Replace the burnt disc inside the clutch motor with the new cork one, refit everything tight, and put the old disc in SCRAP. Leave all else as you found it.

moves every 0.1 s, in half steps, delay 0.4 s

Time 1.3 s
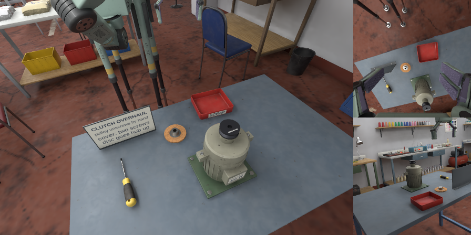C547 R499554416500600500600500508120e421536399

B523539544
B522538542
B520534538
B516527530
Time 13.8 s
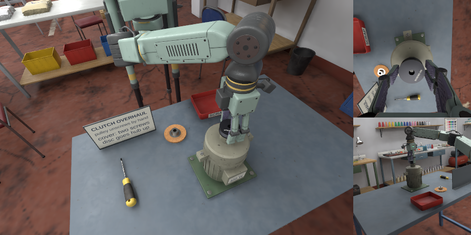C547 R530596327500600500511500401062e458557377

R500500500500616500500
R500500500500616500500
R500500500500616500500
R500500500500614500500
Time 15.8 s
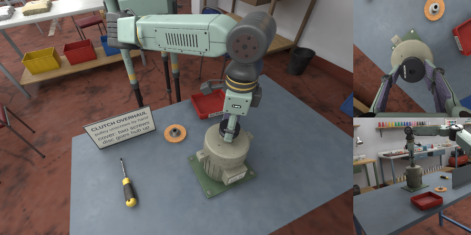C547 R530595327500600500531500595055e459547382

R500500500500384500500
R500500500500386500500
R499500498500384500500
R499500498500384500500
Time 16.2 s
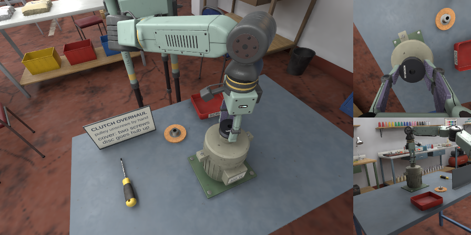C547 R530595328500600500489500599055e458549381

R499500498500384500500
R499500498500382500500
R500500497500384500500
R500500497499386498500
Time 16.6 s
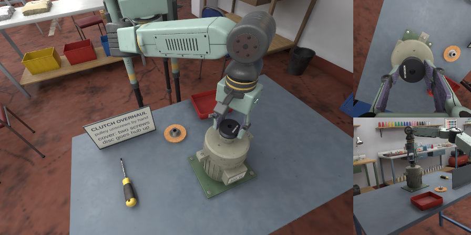C547 R530595328500600500419500558055e458552379

R500500497499386498500
R500500497499384498500
R500500497499382498500
R502500499499384498500
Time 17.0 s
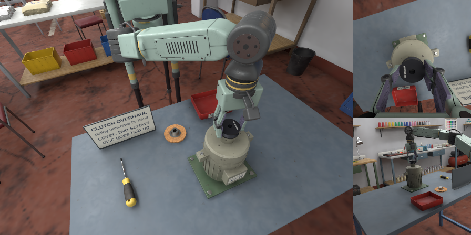C547 R530595328500600501402500478055e458555378

R502500499500384500500
R502500499500384500500
R502500499500384500500
R502500499500382500500
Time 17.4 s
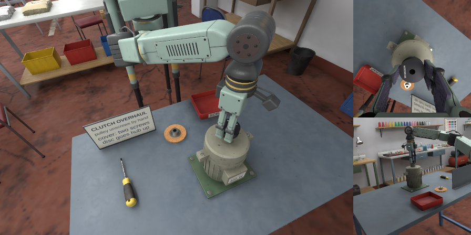C547 R530595328500600500450500414055e458558377

R502500499500382500500
R502500499500384500500e497496503
R502500499502384499500
R502500499502382499500
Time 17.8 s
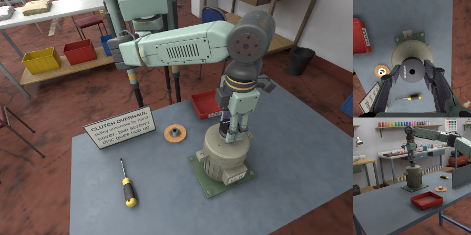C547 R530595328500600500530500405055e458560376

R503500500500384500500
R503500500499386498500
R503500500499388498500
R500500500500416500500
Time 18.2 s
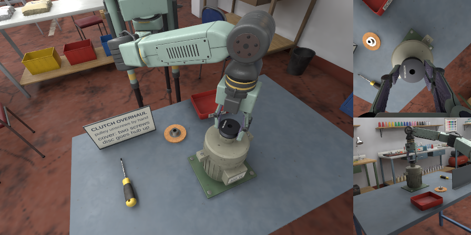C547 R530595328500600500591500459055e458560376

R500500500500448500500
R500500500500476500500
hold
hold
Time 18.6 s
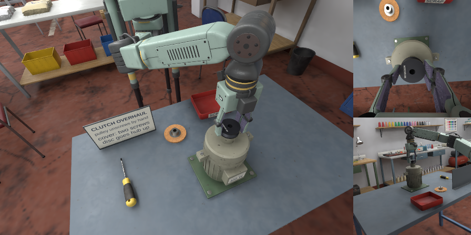C547 R530595327500600500593500538055e459562376

R501500502500502500510
R501500502500506500507
R500500500500516500500
R500500500500528500500
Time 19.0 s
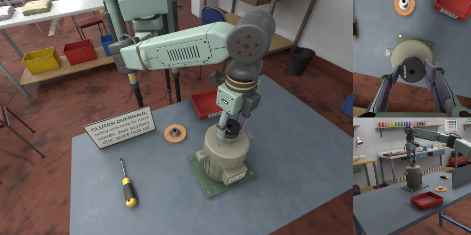C547 R530595327500600500581500559054e459562376

R500500500500562500500
R500500500500594500500
R499500498500612500500
R499500498500618500500
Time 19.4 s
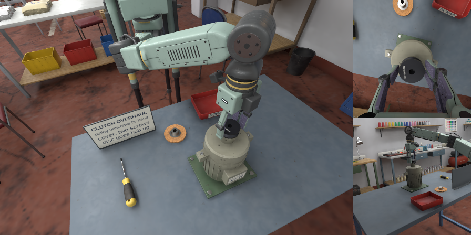C547 R530595328500600500583500555062e459562376

R500500500500616500500
R500500500500616500500
R500500500500618500500
R500500500500616500500
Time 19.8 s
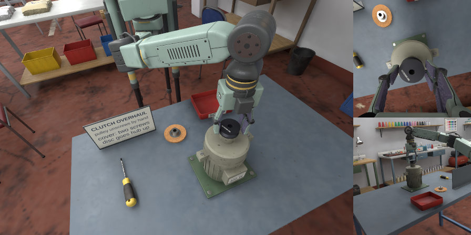C547 R530595328500600500600500499062e459561376

R500500500500614500500
R500500500500618500500
R500500500499618498500
R500500500499616498500
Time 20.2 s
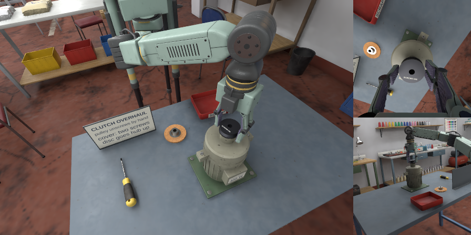C547 R530595327500600500566500425062e459559377

R500500500500614500500
R501500502500616500500
R500500500500618500500
R500500500500614500500
